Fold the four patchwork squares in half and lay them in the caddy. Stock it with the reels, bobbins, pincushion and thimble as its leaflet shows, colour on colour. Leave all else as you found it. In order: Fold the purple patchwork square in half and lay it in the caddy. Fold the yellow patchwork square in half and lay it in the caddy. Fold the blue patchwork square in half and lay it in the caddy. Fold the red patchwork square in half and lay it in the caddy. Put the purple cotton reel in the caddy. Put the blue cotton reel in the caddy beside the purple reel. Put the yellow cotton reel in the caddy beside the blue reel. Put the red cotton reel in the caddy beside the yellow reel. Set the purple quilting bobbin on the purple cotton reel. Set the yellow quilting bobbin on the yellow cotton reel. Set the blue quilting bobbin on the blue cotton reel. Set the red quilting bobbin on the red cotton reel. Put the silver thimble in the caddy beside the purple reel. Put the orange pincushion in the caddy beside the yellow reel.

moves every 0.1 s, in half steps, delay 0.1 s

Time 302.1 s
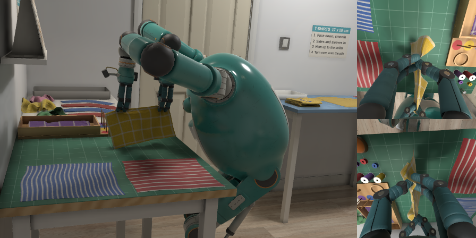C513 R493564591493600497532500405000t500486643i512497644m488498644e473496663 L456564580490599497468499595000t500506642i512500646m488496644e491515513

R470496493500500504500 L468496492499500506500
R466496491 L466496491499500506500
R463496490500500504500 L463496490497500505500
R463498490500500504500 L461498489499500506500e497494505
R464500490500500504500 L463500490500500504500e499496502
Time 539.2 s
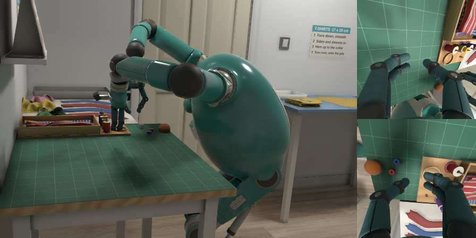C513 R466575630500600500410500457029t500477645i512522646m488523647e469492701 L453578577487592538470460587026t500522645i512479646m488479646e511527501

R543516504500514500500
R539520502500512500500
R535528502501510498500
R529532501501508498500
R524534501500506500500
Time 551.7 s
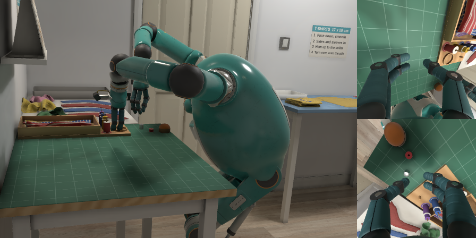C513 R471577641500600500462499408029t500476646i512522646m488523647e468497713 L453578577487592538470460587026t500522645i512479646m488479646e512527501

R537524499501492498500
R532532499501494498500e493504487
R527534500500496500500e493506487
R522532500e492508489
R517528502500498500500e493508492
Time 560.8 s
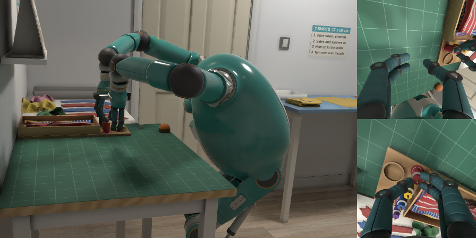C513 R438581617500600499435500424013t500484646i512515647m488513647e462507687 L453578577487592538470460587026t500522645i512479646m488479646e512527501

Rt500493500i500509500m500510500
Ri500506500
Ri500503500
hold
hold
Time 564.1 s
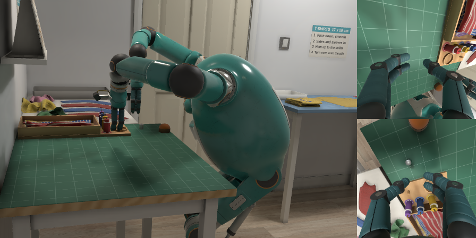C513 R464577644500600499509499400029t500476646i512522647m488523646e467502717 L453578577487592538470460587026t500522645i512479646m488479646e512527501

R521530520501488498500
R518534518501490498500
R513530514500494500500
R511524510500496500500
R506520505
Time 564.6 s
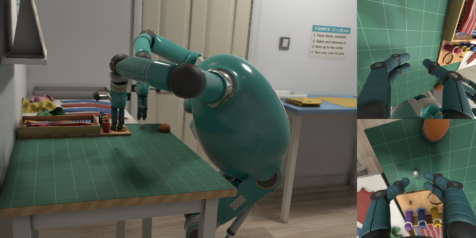C513 R470586649500600500518500402029t500476646i512522647m488523646e467506722 L453578577487592538470460587026t500522645i512479646m488479646e512527501

R504524502500498500500e496506495
R500526500
R498528499
R498526499
R500520500
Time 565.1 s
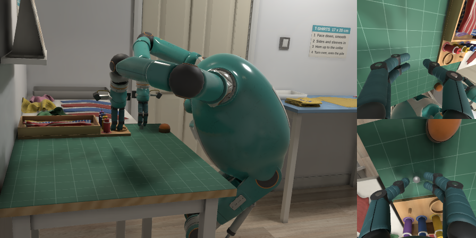C513 R470593649500600500519500402029t500476646i512522647m488523646e465510720 L453578577487592538470460587026t500522645i512479646m488479646e512527501

R500512500
R500508500
hold
R500502500
hold
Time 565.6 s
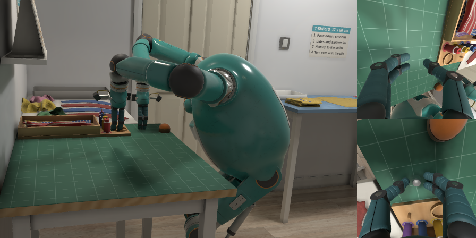C513 R470595649500600500519500402029t500476646i512522647m488523646e465511720 L453578577487592538470460587026t500522645i512479646m488479646e512527501

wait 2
Rt500506499i500495500m500496500
hold
Rt500506500i500495500
Rt500505500i500495500m500496500
Rt500504500i500495500m500496500
Rt500505500i500495500m500496500
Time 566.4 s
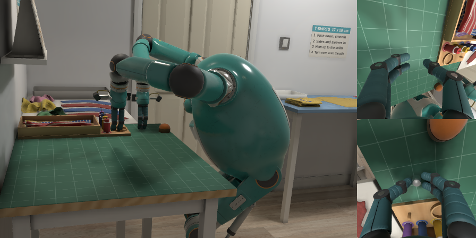C513 R470595649500600500519500402016t500484645i512516647m488518646e465511720 L453578577487592538470460587026t500522645i512479646m488479646e512527501

Rt500505500i500495500m500496500
Rt500499500i500499500m500496500
Rt500499500m500496501
Rt500503499i500497499m500500499
Rt500508497i500495498m500499499
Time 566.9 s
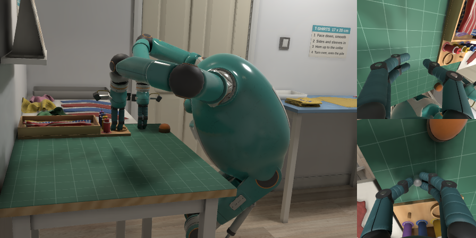C513 R470595649500600500519500402011t500485646i512514647m488513647e465511720 L453578577487592538470460587026t500522645i512479646m488479646e512527501

Rt500509497
Rt500507498i500495498m500497499
Rt500505498i500494498
hold
hold
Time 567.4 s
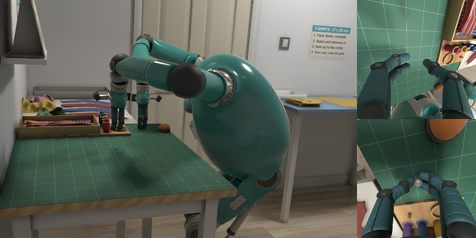C513 R470595649500600500519500402009t500488645i512514647m488514646e465511720 L453578577487592538470460587026t500522645i512479646m488479646e512527501

R500494500
R500486500
R500478500
R499474502
R492472503
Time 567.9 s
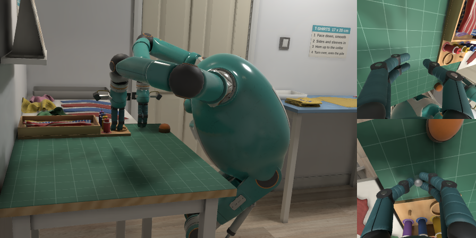C513 R470591650500600500519500402009t500488645i512513647m488514646e466509721 L453578577487592538470460587026t500522645i512479646m488479646e512527501

R484470501
R472474501
R464478504e507488504
R462484503
R462488503
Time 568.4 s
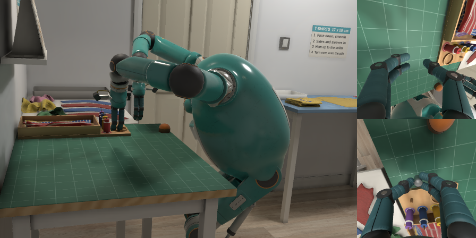C513 R464585650500600499519499402009t500488645i512513647m488514646e467506723 L453578577487592538470460587026t500522645i512479646m488479646e512527501

R462490503
R462492503
R461494505
R460496504
R461498502
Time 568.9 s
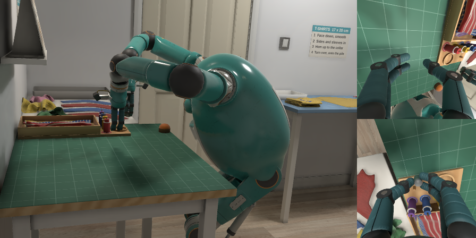C513 R452582651500600500519500402009t500488645i512513647m488514646e467508723 L453578577487592538470460587026t500522645i512479646m488479646e512527501

R462500503
R467504503
R470506502e497502494
R477504501
R486502502
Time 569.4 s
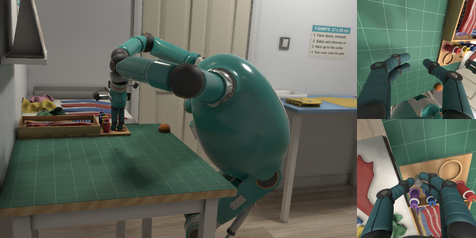C513 R443582652500600499519499402009t500488645i512513647m488514646e466509722 L453578577487592538470460587026t500522645i512479646m488479646e512527501

R493502501
R497502501
hold
hold
hold
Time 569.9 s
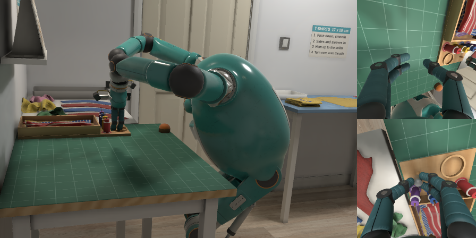C513 R442583652500600500519500402009t500488645i512513647m488514646e466510722 L453578577487592538470460587026t500522645i512479646m488479646e512527501

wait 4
R501502498
R501508498
R501512498
R500512500m500496498
R500514500
R502514501
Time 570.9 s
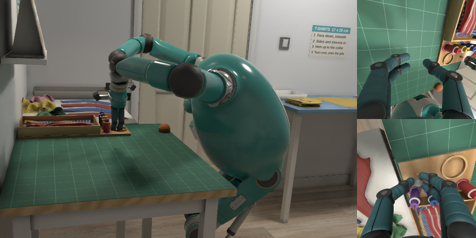C513 R442585652500600500519500402009t500488645i512513647m488514646e465511721 L453578577487592538470460587026t500522645i512479646m488479646e512527501

R500514500
R500514500
R500514500
R500512500
R500512500
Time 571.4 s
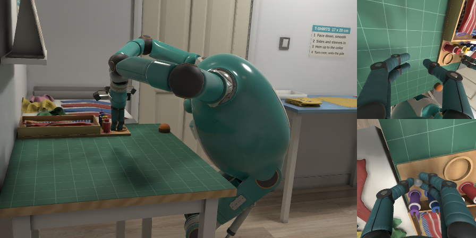C513 R442589652500600500519500402009t500488645i512513647m488514646e464513721 L453578577487592538470460587026t500522645i512479646m488479646e512527501

R500510500
R500508500
R500506500
hold
hold
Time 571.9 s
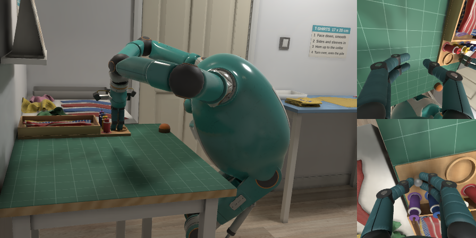C513 R442592652500600500519500402009t500488645i512513647m488514646e464514721 L453578577487592538470460587026t500522645i512479646m488479646e512527501

hold
Rt500502499i500497499m500498499
Rt500499500i500499500m500499500
Rt500499500i500502500m500502500
Rt500498500i500503500m500503500
Rt500497500i500504500m500505500
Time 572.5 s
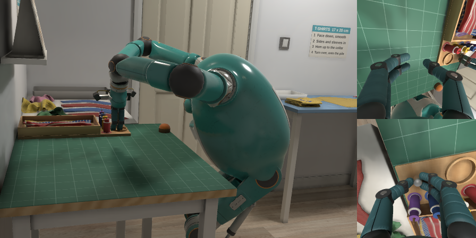C513 R442592652500600500519500402011t500486646i512514647m488514646e464514721 L453578577487592538470460587026t500522645i512479646m488479646e512527501

Rt500491500i500508500m500508501
Rt500484500i500515500m500516501
Rt500478500i500522500m500523501
Rt500482500m500517500
hold
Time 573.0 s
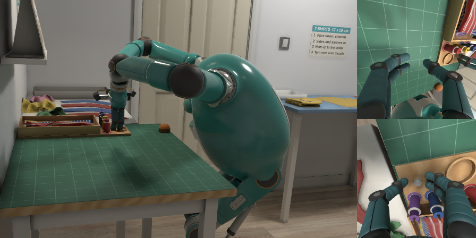C513 R442592652500600500519500402049t500467646i512533647m488534647e464514721 L453578577487592538470460587026t500522645i512479646m488479646e512527501

hold
hold
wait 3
R500498500
R500494500
R500486500
